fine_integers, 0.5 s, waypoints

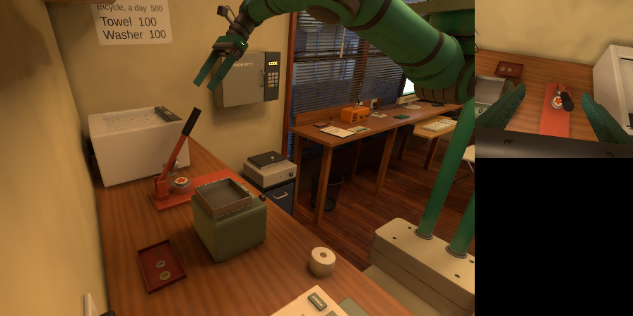R 557 -447 1219, 67 0 -74, 0 -100 0, 100. Camera 875 296 1332, -46 -78 -42, -86 51 -2
55674,-44694,121940,-29314,7,-11232,10045

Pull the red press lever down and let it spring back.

done
